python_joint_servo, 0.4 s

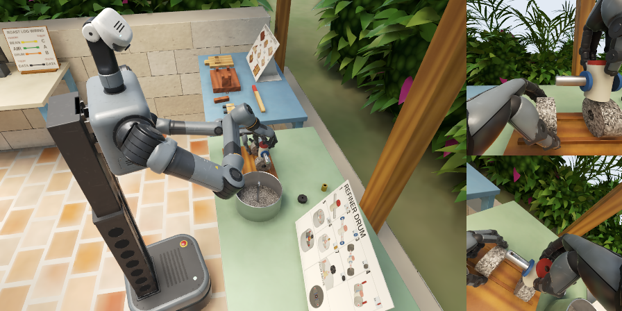R joints 46 26 -61 96 16 -89 84, 594 -12 154, -2 0 -100, 97 -26 -2, 35, tips 17 20 124, 26 71 125, 6 72 124, -14 43 56. L joints 6 18 -24 89 42 -19 17, 617 89 54, 29 -65 -70, -94 -5 -35, 78, tips 16 2 124, 28 -90 125, 6 -96 125, -13 -40 67. Torso joints 793. Base. Camera 84 -892 1011, 28 68 -67, 92 -39 -2
right.servo_j([0.803, 0.449, -1.069, 1.677, 0.286, -1.561, 1.463])
right.gripper.move(0.035)
right.move_thumb(0.017, 0.020, 0.124)
right.move_index(0.026, 0.071, 0.125)
right.move_middle(0.006, 0.072, 0.124)
right.move_ring(-0.014, 0.043, 0.056)
left.servo_j([0.104, 0.311, -0.411, 1.557, 0.728, -0.336, 0.299])
left.gripper.move(0.078)
left.move_thumb(0.016, 0.002, 0.124)
left.move_index(0.028, -0.090, 0.125)
left.move_middle(0.006, -0.096, 0.125)
left.move_ring(-0.013, -0.040, 0.067)
torso.move(0.793)
base.move(0.000, 0.000, 0.000)

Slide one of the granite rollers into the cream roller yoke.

right.servo_j([0.803, 0.450, -1.067, 1.682, 0.287, -1.566, 1.462])
right.gripper.move(0.020)
right.move_thumb(0.020, 0.052, 0.114)
right.move_index(0.025, 0.055, 0.120)
right.move_middle(0.006, 0.057, 0.118)
right.move_ring(-0.013, 0.043, 0.056)
left.servo_j([0.101, 0.311, -0.411, 1.559, 0.727, -0.337, 0.299])
left.gripper.move(0.055)
left.move_thumb(0.017, -0.018, 0.124)
left.move_index(0.027, -0.081, 0.125)
left.move_middle(0.006, -0.087, 0.124)
left.move_ring(-0.013, -0.040, 0.065)
